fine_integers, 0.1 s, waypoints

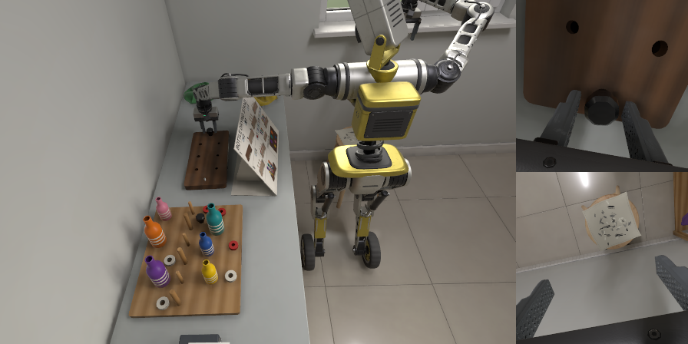R 498 -238 362, 0 0 -100, 0 100 0, 110. L 270 672 58, 0 -1 -100, -1 100 -1, 46. Base. Camera -923 401 1003, 69 3 -73, -1 -100 -5
49811,-23823,36205,-3,31413,0,11000,27005,67158,5815,-200,31381,-107,4555,0,0,0

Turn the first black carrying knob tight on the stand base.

49850,-23786,36193,-3,31413,1,11000,27003,67143,5796,-4621,31102,-124,4554,-11,-1,0
